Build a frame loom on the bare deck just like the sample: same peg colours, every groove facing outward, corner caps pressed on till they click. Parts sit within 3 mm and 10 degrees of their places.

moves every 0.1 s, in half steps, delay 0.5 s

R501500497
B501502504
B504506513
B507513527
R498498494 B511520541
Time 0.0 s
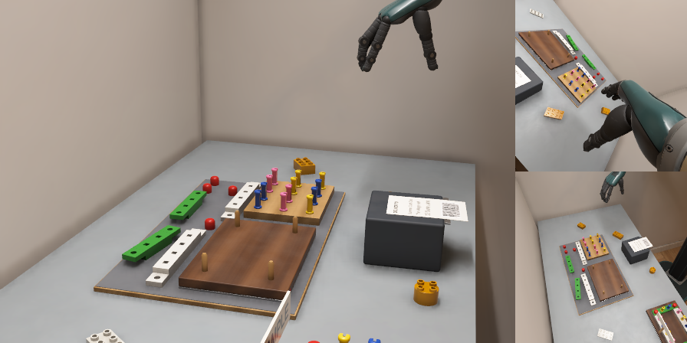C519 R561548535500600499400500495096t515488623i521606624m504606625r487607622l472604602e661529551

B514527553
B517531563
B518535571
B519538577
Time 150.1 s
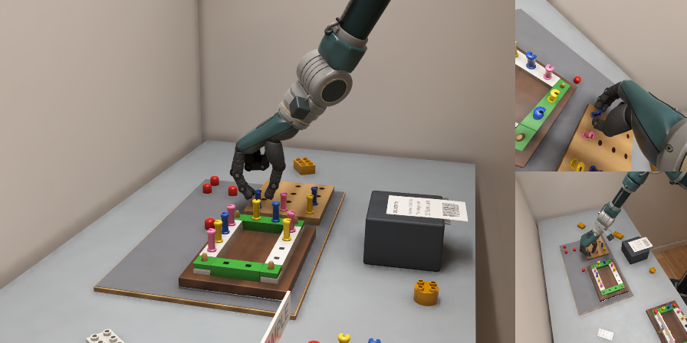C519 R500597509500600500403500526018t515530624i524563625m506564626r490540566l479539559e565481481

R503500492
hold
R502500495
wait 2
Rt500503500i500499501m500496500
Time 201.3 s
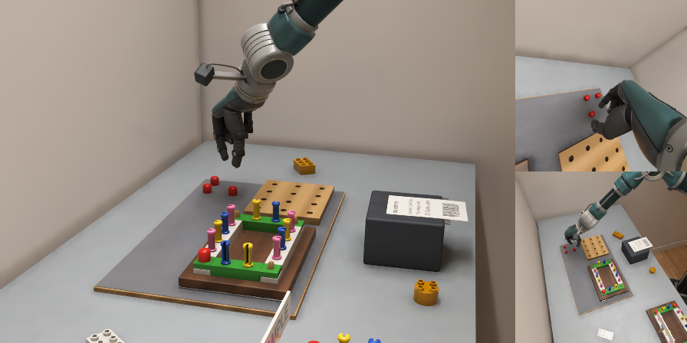C519 R487587529500600499450501587016t515525624i515569625m506543574r490540566l479539559e559486478

R503516497
hold
hold
hold
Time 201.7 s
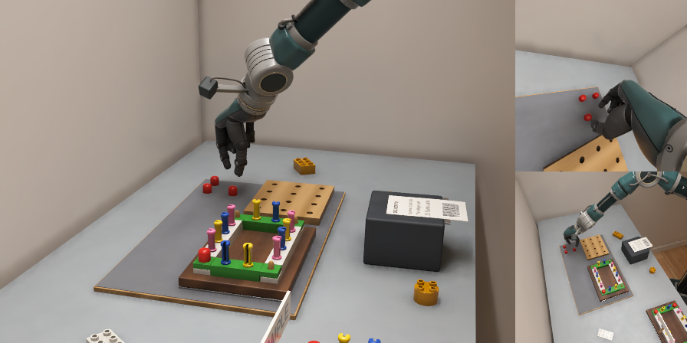C519 R488595534500600500450500587016t515525624i515569625m506543574r490540566l479539559e559493481

hold
hold
R502498495
hold
hold
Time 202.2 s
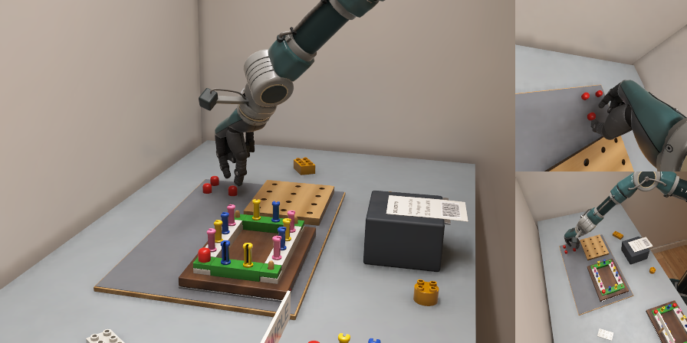C519 R488598533500600500450500587016t515525624i515569625m506543574r490540566l479539559e557496481

hold
R501508497
R501516497
R503524497
R504524498
R504516498
R503506497
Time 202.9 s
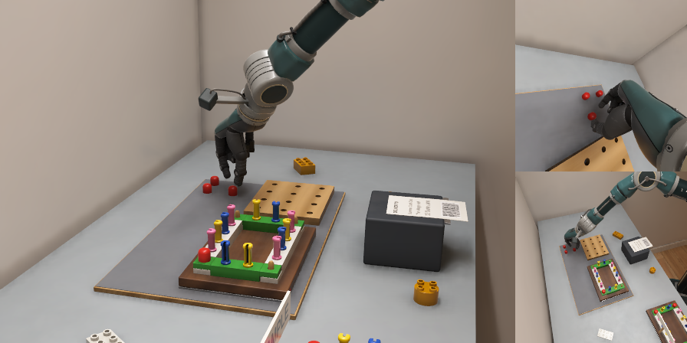C519 R488598533500600500450500587016t515525624i515569625m506543574r490540566l479539559e557496481

hold
hold
Rt500501500i501498500
Rt500503500i501496500
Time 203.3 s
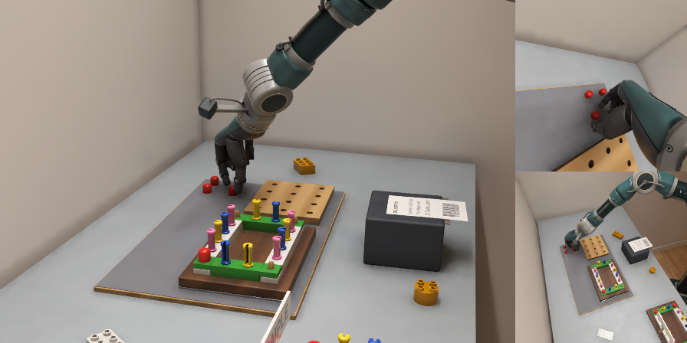C519 R488602533500600500450500587016t515525624i515569625m506543574r490540566l479539559e556499482

Ri500496500
Rt500503500i500496500
Rt500503500i500496500
Ri500496500
Rt499503500i500496500
